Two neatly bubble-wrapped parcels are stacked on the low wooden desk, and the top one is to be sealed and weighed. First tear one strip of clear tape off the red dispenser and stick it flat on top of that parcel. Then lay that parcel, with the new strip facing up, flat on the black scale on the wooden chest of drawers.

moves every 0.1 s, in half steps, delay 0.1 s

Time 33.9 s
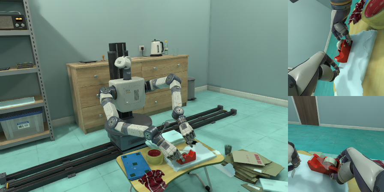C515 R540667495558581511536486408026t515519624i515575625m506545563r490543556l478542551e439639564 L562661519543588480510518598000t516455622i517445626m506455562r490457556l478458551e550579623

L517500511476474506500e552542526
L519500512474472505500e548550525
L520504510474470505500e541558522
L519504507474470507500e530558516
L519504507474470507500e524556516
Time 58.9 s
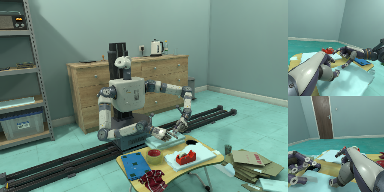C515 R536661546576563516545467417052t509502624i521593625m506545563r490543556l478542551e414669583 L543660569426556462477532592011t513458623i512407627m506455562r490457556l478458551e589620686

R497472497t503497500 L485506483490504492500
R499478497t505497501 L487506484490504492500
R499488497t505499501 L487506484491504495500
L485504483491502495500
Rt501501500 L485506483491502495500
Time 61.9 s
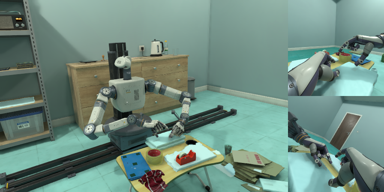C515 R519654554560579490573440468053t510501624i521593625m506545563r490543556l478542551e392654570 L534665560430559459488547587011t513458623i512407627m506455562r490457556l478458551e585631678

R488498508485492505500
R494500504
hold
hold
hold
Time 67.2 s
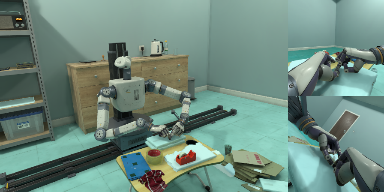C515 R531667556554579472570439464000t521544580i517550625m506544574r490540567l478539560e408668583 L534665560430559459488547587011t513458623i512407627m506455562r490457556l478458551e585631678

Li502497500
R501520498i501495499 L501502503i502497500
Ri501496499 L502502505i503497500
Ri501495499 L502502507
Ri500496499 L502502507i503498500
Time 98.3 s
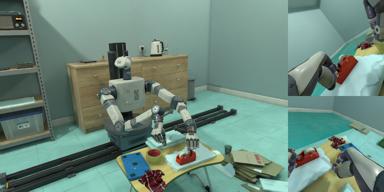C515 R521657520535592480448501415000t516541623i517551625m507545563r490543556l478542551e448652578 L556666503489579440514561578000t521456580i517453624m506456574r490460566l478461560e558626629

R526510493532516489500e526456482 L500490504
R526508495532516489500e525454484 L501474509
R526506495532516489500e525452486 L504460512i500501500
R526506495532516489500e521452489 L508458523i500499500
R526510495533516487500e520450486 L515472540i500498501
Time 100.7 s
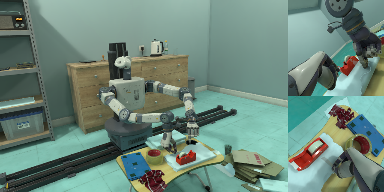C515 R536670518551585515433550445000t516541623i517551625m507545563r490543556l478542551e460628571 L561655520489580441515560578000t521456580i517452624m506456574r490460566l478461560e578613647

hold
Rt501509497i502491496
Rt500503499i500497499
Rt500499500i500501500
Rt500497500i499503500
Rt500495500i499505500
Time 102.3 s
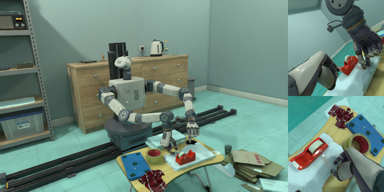C515 R535669519551585515433550445008t515530625i516562626m507543571r490541564l478540558e458629571 L561655520489580441515560578000t521456580i517452624m506456574r490460566l478461560e578613647

R490486515i499504500l500500501
R493472512m499501502r500500501
R494454510r500500501
R495446509i500499500e492478486
R495450507i500498500e487472482
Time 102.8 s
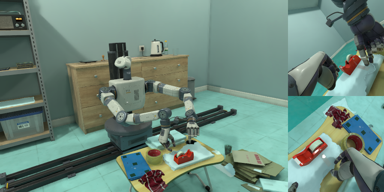C515 R533664523551585515433550445010t515530625i515566626m506543574r490540566l478540559e454631568 L561655520489580441515560578000t521456580i517452624m506456574r490460566l478461560e578613647

R496460505e489472483
R499478504i500498499e495482490
hold
hold
hold
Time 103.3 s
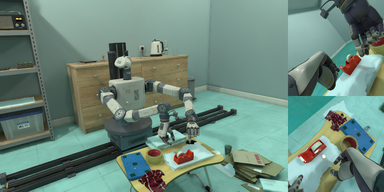C515 R532656524551585515433550445009t515530625i515563625m506544574r490540566l478540559e453626565 L561655520489580441515560578000t521456580i517452624m506456574r490460566l478461560e578613647

R500500500
R495498502498496499500
R487496506494490498500e470506484
R477494508491482496500e445508475
R470492510488474493500e428510470
R465492514486468492500e423514472
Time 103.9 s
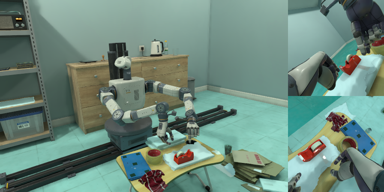C515 R530655525551585515438549439009t515530625i515563625m506544575r490540566l478540559e447627563 L561655520489580441515560578000t521456580i517452624m506456574r490460566l478461560e578613647

R461490517484466492500e423518477
R461490517484466492500 L490506498
R461490517484466492500 L472516494
R462490515484466492500 L452524490
R461492517486466492500 L443530487
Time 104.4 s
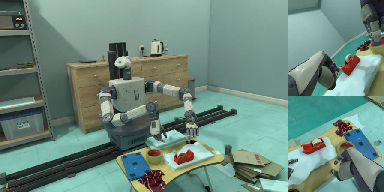C515 R520652529552583518462542418009t515530625i515563625m506544575r490540566l478540559e429631557 L559656520489580441515560578000t521456580i517452624m506456574r490460566l478461560e577613646

R461496517486466491500 L439532487
R462500520484466492500 L439534487
R464506522484468492500 L445532487
R463510524484466492500 L455530489
R462516526486466492500 L473526492e484510485
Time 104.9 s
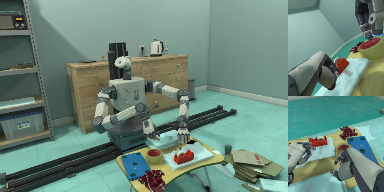C515 R512651533552582522488533406009t515530625i515563625m506544575r490540566l478540559e411636557 L545664517489580441515560578000t521456580i517452624m506456574r490460566l478461560e572616640

R464518527484466492500e429522518 L484528496
R463518529485466490500 L493524497
R464520527485466490500 L496522499
R464518527484468492500 L500516500
R465518525486470492500 L500514500
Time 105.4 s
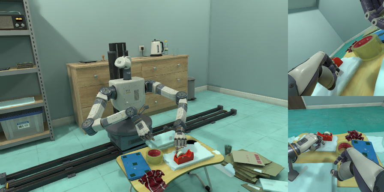C515 R502656541551582526521518404009t515530625i515563625m506544575r490540566l478540559e393640561 L540671515489580441515560578000t521456580i517452624m506456574r490460566l478461560e569620638

R470514523488474493500 L500512500i499497501
R478512517491480495500
R488508510494486498500 L500500500
L500486500i499498501
L500474500
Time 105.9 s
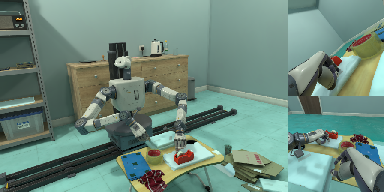C515 R495659546550582528541507409009t515530625i515563625m506544575r490540566l478540559e381640565 L540672516489580441515560578000t521456580i517450625m506456574r490460566l478461560e569622638

R500500500 L500466500i501504499
L500472500i501504499
L500486500
hold
hold
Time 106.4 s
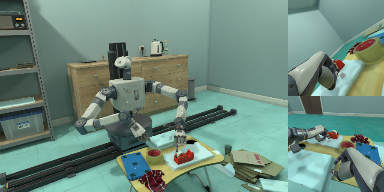C515 R495659546549582529541507409009t515530625i515563625m506544575r490540566l478540559e380640565 L539666516489580441515560578000t521456580i517452625m506456574r490460566l478461560e570615637

hold
Rt500494500i500507500 L495480507503496503500
Rt500482500i500518500 L494458517507492509500
Rt500471500i500529500 L496438533513488516500
L503442548517484522500
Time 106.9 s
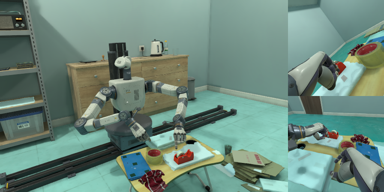C515 R495659546549582529541507409024t515520625i515574625m506544575r490540566l478540559e380640565 L539661518488581443509559580000t521456580i517452625m506456574r490460566l478461560e571608637

L517456562519482524500
Ri500504500 L530474574519482524500e520414542
L534486578520482525500e521430547
L534486578520482525500e519432552
L534488578520482525500e516438553
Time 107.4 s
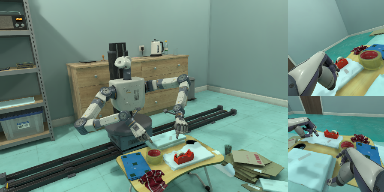C515 R495659546549582529541507409054t515500625i515593625m506544575r490540566l478540559e380640565 L544652535478585453485545588000t521456580i518452625m506456574r490460566l478461560e576585645

L534490578521482523500e513444554
L534490578521482523500e514450559
L536488578520482525500
L534490578519482524500
L534494579519482524500
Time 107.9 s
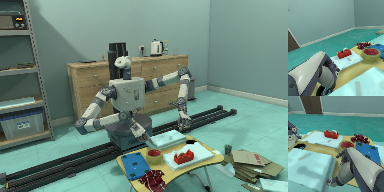C515 R495659546549582529541507409054t515500625i515593625m506544575r490540566l478540559e380640565 L552650555466586463463524590000t521456580i518452625m506456574r490460566l478461560e580572660

L533508581520482525500e512476564
L530522582520482525500e524508571
L527540581519484522500e530532572
L522546577516486519500e528538566
L516540560513488516500e519530550
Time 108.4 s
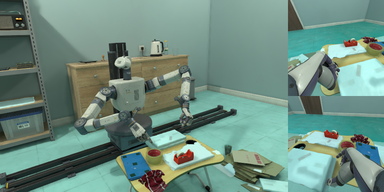C515 R495659546549582529541507409054t515500625i515593625m506544575r490540566l478540559e380640565 L559654576454584470446501584000t521456580i518452625m506456574r490460566l478461560e585571677

L510528540508492512500e511520532
L505516521e505512515
hold
hold
hold
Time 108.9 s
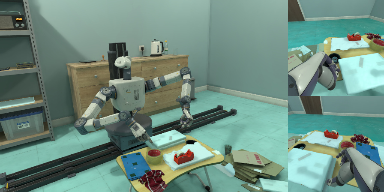C515 R495659546549582529541507409054t515500625i515593625m506544575r490540566l478540559e380640565 L561659583450582472443493582000t521456580i518452625m506456574r490460566l478461560e588576686

Lt500495503i501497501m499503499r500503499l501502499
hold
Lt500495503
Lt501501506i501497501m500503499r500503499l501502500
Lt501505507i501497501
Lt501506507i501497501m500503499r500502500
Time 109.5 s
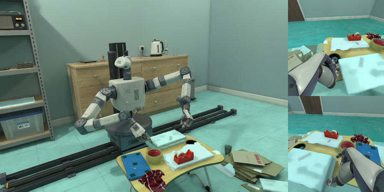C515 R495659546549582529541507409054t515500625i515593625m506544575r490540566l478540559e380640565 L561659583450582472443493582000t521452584i519447626m505460573r490463565l479463559e588576685

Lt500505507i501497501m500502500r500501501l500501501
Lt500503506i500497501m500502500r500501501
Lt499503506i500497501m500502501r500501501
Lt499503506r500501501l501501501
Lt499504506i500497501m500501501r500501501
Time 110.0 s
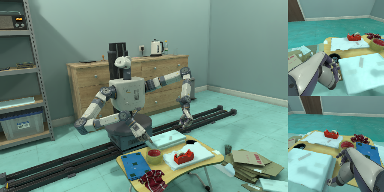C515 R495659546549582529541507409054t515500625i515593625m506544575r490540566l478540559e380640565 L561659583450582472443493582000t522459595i520443627m505464573r490466566l479465560e588576685

Lt499504505i500497501m500501502
Lt499504505i500497500
Ri503500500 Lt499505505i500497501
Lt500504505
Ri503500500 Lt501503505i500497500
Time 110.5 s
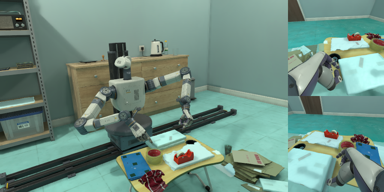C515 R495659546549582529541507409054t515500625i516593625m506544575r490540566l478540559e380640565 L561659583450582472443493582000t520465603i520439628m505465575r490467567l479466560e588576685

Ri503500500 Lt502503505i500497500
Ri503500500 Lt502503505
Lt501503504i500497500
Lt499503504i500497500
Lt497503504
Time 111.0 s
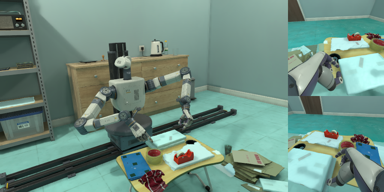C515 R495659546549582529541507409053t515500625i521593626m506544575r490540566l478540559e380640565 L561659583450582472443493582005t522470611i520435628m505465575r490467567l480466561e588576685

Lt497504504i500497500
Lt497505504i500497500
Lt498506503
Lt499506503i500497500
Lt499506503i500497500
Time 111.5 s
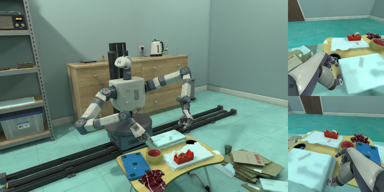C515 R495659546549582529541507409054t515500625i521593626m506544575r490540566l478540559e380640565 L561659583450582472443493582013t518477617i520431628m505465575r490467567l480466561e588576685

Lt499504503i501497500
Lt499504503i501497500
Lt499504502i500497500
Lt500504502i500497500
Lt500504502i500497500
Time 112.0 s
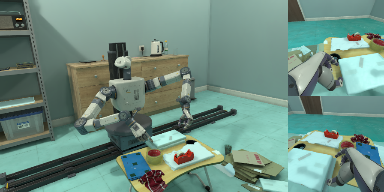C515 R495659546549582529541507409054t515500625i521593626m506544575r490540566l478540559e380640565 L561659583450582472443493582024t517485621i520426628m505465575r490467567l480466561e588576685

Lt500504502i500497500
Lt499505502i500497500
Lt499505501i500497500
Lt499505501i500497499
Lt499505500i500497499
Lt499505500i500497499
Lt499505500i500496499
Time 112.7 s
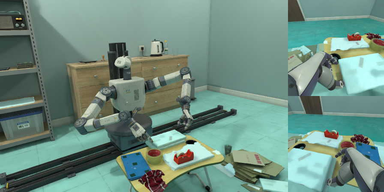C515 R495659546549582529541507409054t515500625i521593626m506544575r490540566l478540559e380640565 L561659583450582472443493582036t516494624i520420627m505465575r490467567l480466561e588576685

Li500496500
Li500495500
R501508503499500497500 L501510498t500501500i500493499
R502524505499498497500 L500530496500504500500e510536497
R504538506498498499500 L500546494498506499500i501495499e514558497
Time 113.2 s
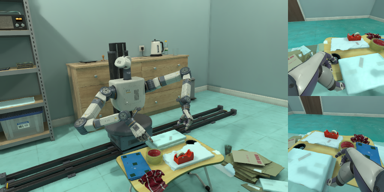C515 R495659546549582528541507409054t515500625i521593626m506544575r490540566l478540559e380640565 L561659583450582472443493582044t515499624i520414627m505465575r490467567l480466561e588576685

R506542507496498499500 L500552494496508499500i501496499e515564501
R508538507496498499500 L498542493497506497500e511554500
R508536507498498499500 L492528493498504499500e506540496
R508526507498498499500 L488512491498502499500e504528500
R510514508 L486504492e503522499
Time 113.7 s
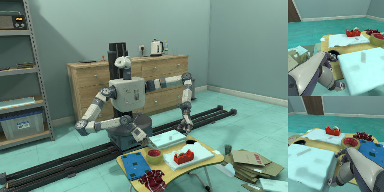C515 R496668547550582528543504410054t515500625i521593626m506544575r490540566l478540559e380645568 L560670581450582473447495585048t515500624i521407625m505465575r490467567l480466561e590589684

R512504507 L490500494e502516501
R512500507 Le501508503
R512500507 L494500498t502500500i500500501
Rt502501500i503500500 Lt504500501i501502501
Lt507500501i503503501
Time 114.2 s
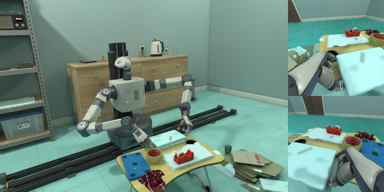C515 R498671549550582527543503410054t513500624i519594625m506544575r490540566l478540559e382646568 L559671580450582473447496585048t513500624i520406625m505465575r490467567l480466561e591592685

Ri504499500 Lt508500501
Rt504502499 Lt509500500
R506498507t505502500i504498501 L493498497t509499500i504502500
R508488507 L489488496
R510476508501500498500 L487474495
R510466508 L487466495499500502500
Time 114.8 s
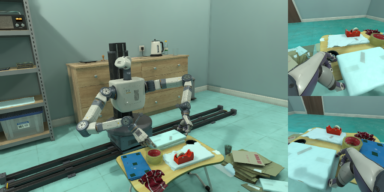C515 R498670548550583526543503410053t512501624i520595625m506544575r490540566l478540559e382646568 L559670580450582473447496585049t515500624i521407625m505465575r490467567l480466561e591592685

R510464508 L485464494
R506460507t506498501i502497500 L482462495
R505456504i503497500 L479456494t502499500i500500501l501499500
R502446501501496498500t508498502i504497500 L475448493499500502500t503499500
R499440497t510499501i504497500 L474438490t505499500
